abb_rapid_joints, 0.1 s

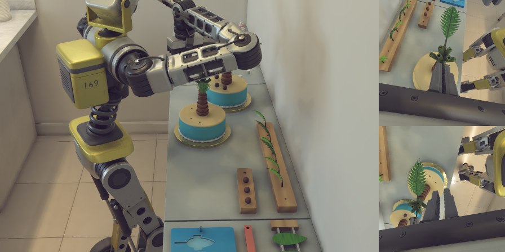R joints 107 32 -78 130 -65 97 -164, 262 -82 320, 0 0 -100, -100 9 0, 10. L joints 115 31 -123 100 -22 53 95, 382 10 261, -32 -63 -71, -88 47 -2, 3. Torso joints 454. Base. Camera -409 -1335 1001, 40 74 -54, 87 -48 -1
T_ROB_R: MoveAbsJ [107.0,32.2,-77.6,130.4,-64.8,96.5,-163.6], vmax, fine, tool0;
T_ROB_R: g_MoveTo 10.4;
T_ROB_L: MoveAbsJ [114.8,31.3,-122.7,99.9,-22.5,53.0,95.0], vmax, fine, tool0;
T_ROB_L: g_MoveTo 3.0;
Set_torso [453.7];
Set_base [0.0,0.0,0.0];

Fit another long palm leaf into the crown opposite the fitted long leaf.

T_ROB_L: MoveAbsJ [114.2,30.6,-122.8,100.4,-22.8,51.5,95.2], vmax, fine, tool0;
T_ROB_L: g_MoveTo 6.2;
Set_base [-0.1,0.0,0.0];
